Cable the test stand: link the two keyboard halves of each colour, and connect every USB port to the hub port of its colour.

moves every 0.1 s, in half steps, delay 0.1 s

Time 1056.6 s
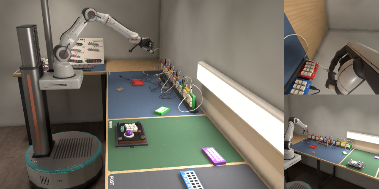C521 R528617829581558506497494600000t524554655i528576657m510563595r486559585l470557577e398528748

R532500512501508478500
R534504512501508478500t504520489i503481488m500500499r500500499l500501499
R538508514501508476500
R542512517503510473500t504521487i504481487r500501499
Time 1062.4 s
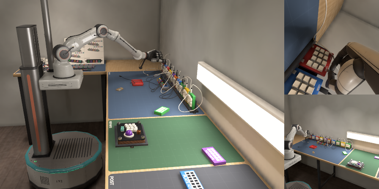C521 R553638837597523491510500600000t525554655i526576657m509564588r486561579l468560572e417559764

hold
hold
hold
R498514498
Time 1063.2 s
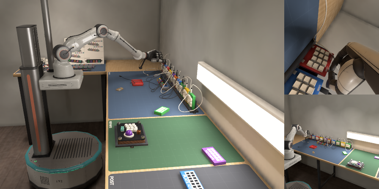C521 R553638837597524490510500600000t523554655i527576657m509564588r486561579l468560572e416559764

R498496498
hold
Rt505528482i506473480
Rt504520488i504480487
Rt501507496i501493496
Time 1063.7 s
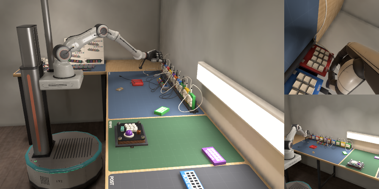C521 R553638837597524490510501600000t523554655i526576657m509564588r486561579l468560572e416559764

R498498498t500499500i501500500
Rt500499500i500501500
Rt500498500i500502500
Rt500498500i500503500
Rt500494500i499507500m500499503r500499502l500499502
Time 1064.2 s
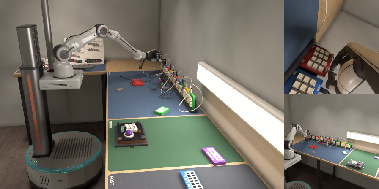C521 R553638837597524490510500600000t524552655i526577657m509564588r486561579l468560572e416559764

R492496499t500496500m500498509l502496504
R482492498t501499500m500497510r500499507l502495506
R472486499m500498510r500496507l501499505
R464482500m500500503r500498508l500499504
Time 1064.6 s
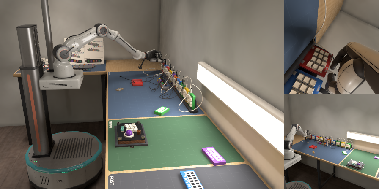C521 R551638837597524491510500600004t524548655i526584657m509562597r486560583l469556576e415557764

R454470504i500500499m500500503r500500505
R448464502m500500503r500501505l501500502
R464472500m500500503r500500503l501500502
Rm500501503l501500502
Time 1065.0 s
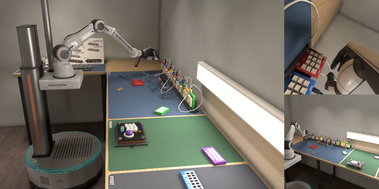C521 R542633838597524491509500600002t524549655i526585657m509561602r486558591l469555580e410548764

Rr500499502l500500503
Rm500501502
Rl500500502
hold
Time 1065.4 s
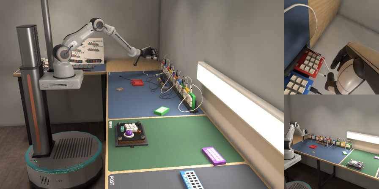C521 R541632838597524490510500600003t524549655i526585657m509562605r486557594l469556583e409547764

R498496500l501500501
hold
R498496498
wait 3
R479490494t500495500i499504500
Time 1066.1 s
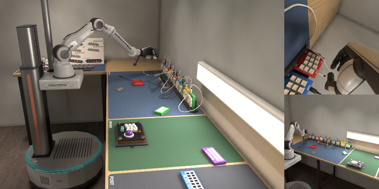C521 R541631838597524490510500600003t524549655i526585657m509562605r486557594l470555584e409547764

R458484489498498500500
R444480483492492503500
R441482475487484508500
R444482472481480512500
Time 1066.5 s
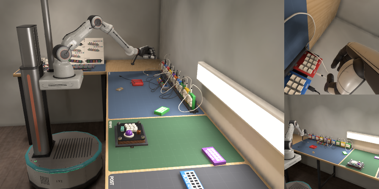C521 R533629837597524493507503600009t524544655i525588657m509562605r486557594l470555585e405541761

R450486472478476515500
R459490475478478515500
R467492476481480512500
R473492479483482512500
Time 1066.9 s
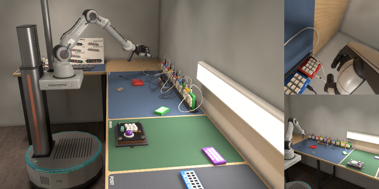C521 R522626832595532505489518598010t524544655i525589657m509562605r486557594l470555585e398530753

R478494481485484510500
R478494483485486510500
R478496481485486510500
R479494480487486510500
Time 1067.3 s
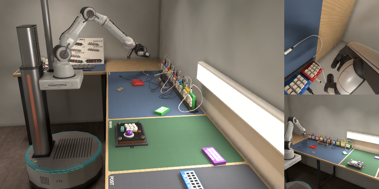C521 R517626829591539512476528593010t524544655i525589657m509562605r486557594l470555585e395526749

R479498480485484510500
R479496480483484510500
R477494479481482512500
R475494477481480512500
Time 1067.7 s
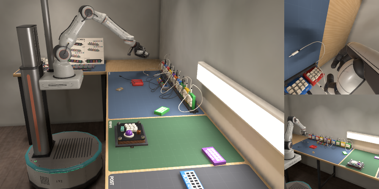C521 R512625826587546518463536585010t524544655i525589657m509562605r486557594l470555585e393523746

R473494473478478515500
R472494471476476515500
R472494469476476515500
R472496471476476515500
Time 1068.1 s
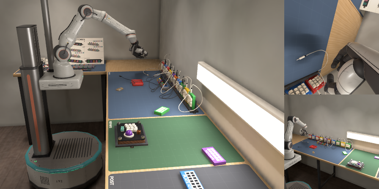C521 R506624821578557524446545571010t524544655i525589657m509562605r486557594l470555585e393522743

R475496473476476515500
R475496473474476515500
R476496471474474515500
R476494471475474513500
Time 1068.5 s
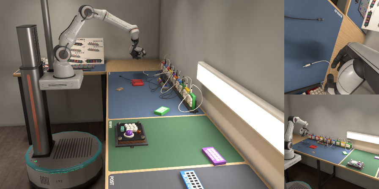C521 R500624816567569527429549550010t524544655i525589657m509562605r486557594l470555585e394523743

R476496471475476513500
R477496473476476515500
R477496475476476515500
R477496475475476513500
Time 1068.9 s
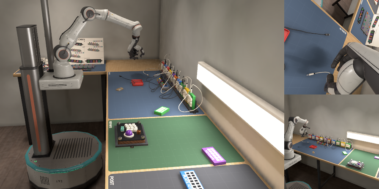C521 R494624810554580525416548526010t524544655i525589657m509562605r486557594l470555585e398526745

R477496475473474513500
R477498473473474513500
R477498473475476513500
R477496473476474515500
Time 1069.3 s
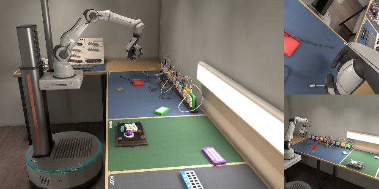C521 R489624804542589519409542501010t524544655i525589657m509562605r486557594l470555585e401531749

R477498475476474515500
R479498474473476513500
R479498474473476513500
R477498475475474513500
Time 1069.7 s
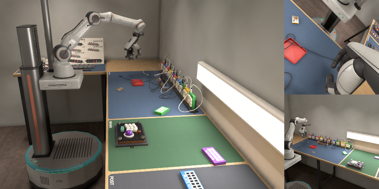C521 R483624798529595509408531477010t524544655i525589657m509562605r486557594l470555585e405536754

R477498475475474513500
R479498474473474513500
R479500476473474513500
R477500475475476513500
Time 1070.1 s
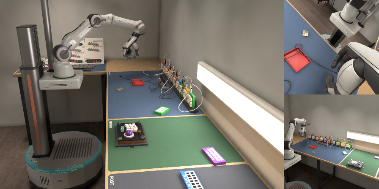C521 R478623792519598496412516454010t524544655i525589657m509562605r486557594l470555585e406540759

R477498473479480511500
R479498474485486508500
R486498484491494505500
R493500493496498502500
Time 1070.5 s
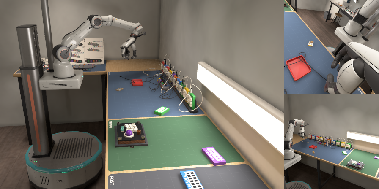C521 R473623787513598485420501440010t524544655i525589657m509562605r486557594l470555585e405541762

hold
hold
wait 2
R498500498
hold
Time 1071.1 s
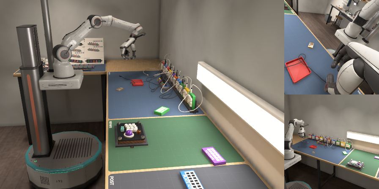C521 R473624786512598483420499440010t524544655i525589657m509562605r486557594l470555585e405541762

hold
hold
B501501500
B506508500
B514519500
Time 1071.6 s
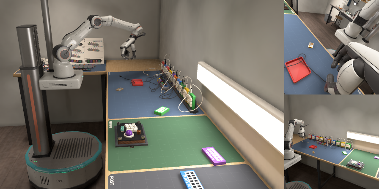C521 R473624786512598483420499440010t524544655i525589657m509562605r486557594l470555585e405541762

B522531500
B528540500
B532546500
B534548500
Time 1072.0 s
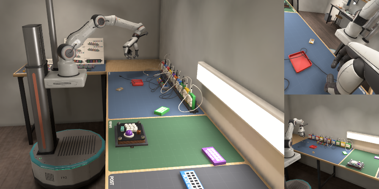C521 R480624799512598483420500440010t524544655i525589657m509562605r486557594l470555585e412541775

B532546500
R497498494 B529542500
B524534500
B517524500
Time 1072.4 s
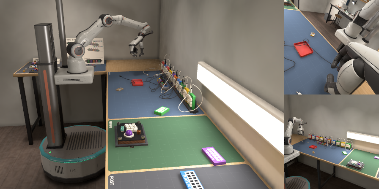C521 R491624821512598483420499440010t524544655i525589657m509562605r486557594l470555585e424541797

B509512500
hold
hold
hold
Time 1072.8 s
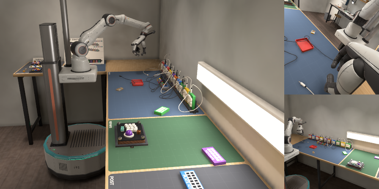C521 R495624828512598483420499440010t524544655i525589657m509562605r486557594l470555585e428541804

hold
hold
hold
hold
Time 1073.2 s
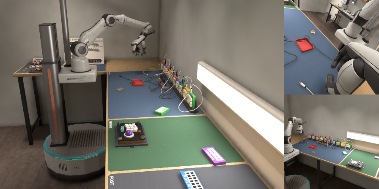C521 R495624828512598483420499440010t524544655i525589657m509562605r486557594l470555585e428541804

R506512497
R514526496
R522542497
R526552499
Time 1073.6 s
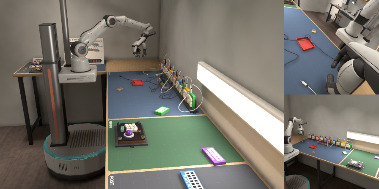C521 R497628828512598483420499440010t524544655i525589657m509562605r486557594l470555585e429543804

R526566497
R526574497502500498500
R520574498
R512568499
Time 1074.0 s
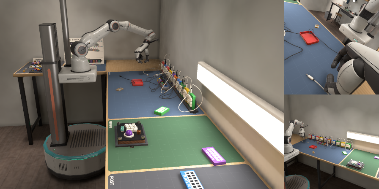C521 R503643828511598483420499440010t524544655i525589657m509562605r486557594l470555585e435553807

R504554500
R502538498
R500520498
hold
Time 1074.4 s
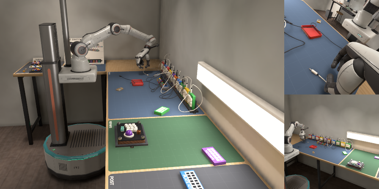C521 R504655827512598483420499440010t524544655i525589657m509562605r486557594l470555585e438559808

hold
hold
R514508482502504500500t500501500i500499500
R528518466500510500500
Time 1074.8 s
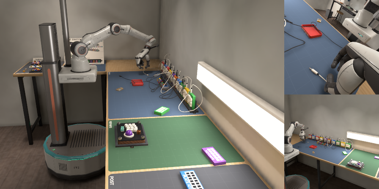C521 R505655828512598483420500440010t524544655i525589657m509562605r486557594l470555585e438559808

R535530459500510500500
R530534466502510498500
R521534473502510498500
R512532484500508498500
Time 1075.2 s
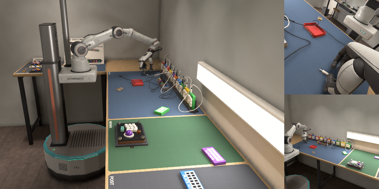C521 R512662820511598483415500447009t524545655i525588657m509562605r486557594l470555585e443567805

R505526493500506498500
R502520496
R500512498
R498506500
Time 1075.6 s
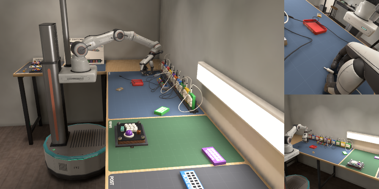C521 R513668818511598482413500450009t524545655i525588657m509562605r486557594l470555585e446572804

R498502500
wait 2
Rt500504500i501495500
hold
Ri501495500
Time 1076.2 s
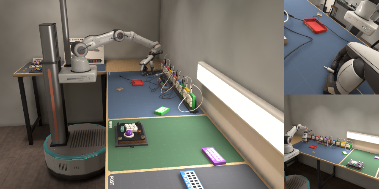C521 R513668819511598482414501450005t525547655i525585657m509562605r486557594l470555585e446572804

Rt499503500i500495500
Ri500495500
Rt500503500i500495500
Rt500503500i500495500
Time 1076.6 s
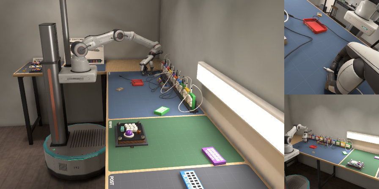C521 R513668819511598482414501450000t524551654i526580657m509562605r486557594l470555585e446573804

Rt500504500i500495500
Rt500499500i500499500
Rt501502499i501498498m500500498r500500498l500500499
Rt501502498m500500496r500500496l500500497
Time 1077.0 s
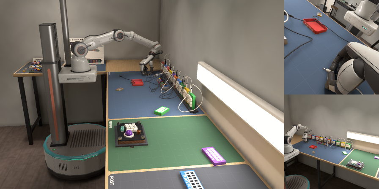C521 R513668819511598482414501450000t524552654i526577657m509562605r486557594l470555585e446572804

Rt500504498i500496498m500500495r500500496l501500496
Rt500504499m500500495r500500496l501501496
Rm500500496r500501496
Rm500500497l500501498
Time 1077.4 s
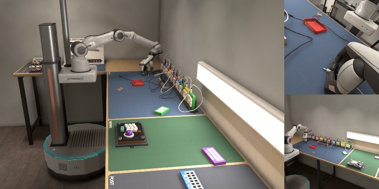C521 R513669819511598482414501450000t524553654i526576656m509562599r486557589l470556580e446573804

R498496496m500500499
R498488496m500500502r499501501l500500501
R500480498
R500472498i501496498m499500502r500500502l500499502
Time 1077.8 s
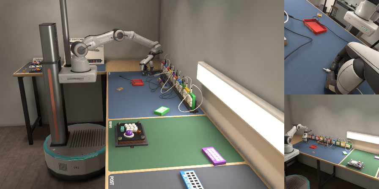C521 R513667819511598482414501450000t524553654i526577656m510562599r486558588l470557579e446572804

R494466497t501504498i501495498r500500501
R487458495t501505498m499500500r500500499l501500499
R481446494504502500500t501506498i501494497m500500498r500501498
R477432493510508497500r500501497l500501498
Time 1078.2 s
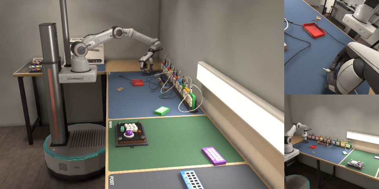C521 R511659818511598483414501450000t525553654i526576657m509562599r486558588l470556580e444566803

R476426489517516492500t501507497i501493496m500500498
R480426486523522491500t501508497i501492496
R484436486525524491500t501508496
R488444487525524491500t501509496i502491495
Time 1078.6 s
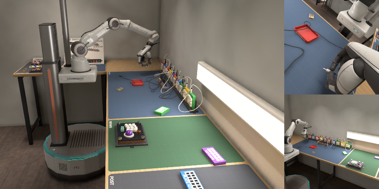C521 R508644817517598494409513462000t525553655i526576657m509562597r486559586l469557578e437547796

R491452489525524491500
R493456489527524491500t501510495i502490494
R494458487527524491500t501511495
R496462486527524491500i502489494
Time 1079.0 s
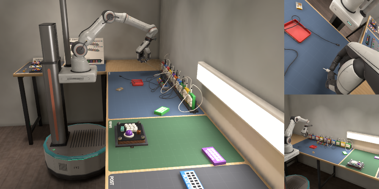C521 R507634816525596510405527482000t525553654i526576657m509562597r486559586l469557578e429533786

R499466488527524491500t501512494i502488493
R499470488525522489500
R499472488525522489500t502513494i503487493l501500499
R499474488527522489500t502513493i503487492m500500499
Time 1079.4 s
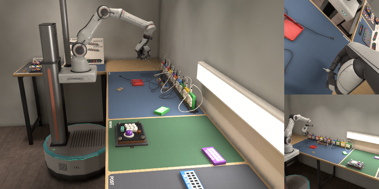C521 R507627815536591522407536505000t524554654i526576657m509562597r486559586l469557578e421524778

R499476488527522489500t502514493i503486492r500500499
R501478490527522489500i501486491
R503480490525524491500t501515492i500485491
R503482488525524491500t502516492m500501499r499501499l500500499
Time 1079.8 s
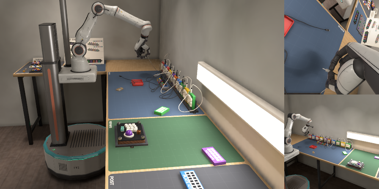C521 R509622813549581532413540529000t524554655i527576657m509562596r486558585l470557577e412517771

R503484488527522489500i501484490
R503484488527522487500t503517491
R505486489525522487500t505518490i498484490
R507488489525522489500
